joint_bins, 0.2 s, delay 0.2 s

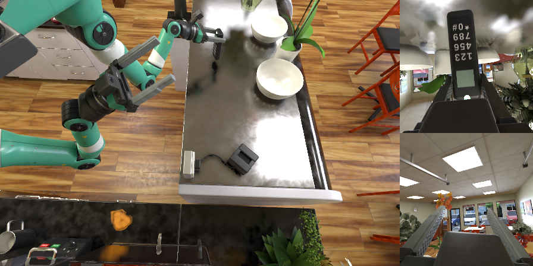R joints -56 22 141 -2 -47 11, 267 179 1688, 53 73 44, 84 -52 -16, 80. L joints 87 9 119 -148 67 -27, 145 670 1367, 53 76 -38, -82 57 0, 48. Torso joints 639. Base. Camera 482 -4 1967, -20 33 -92, 82 58 3

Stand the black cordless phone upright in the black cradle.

128 128 128 128 128 128 255 122 130 126 147 139 117 120 128 128 128 128
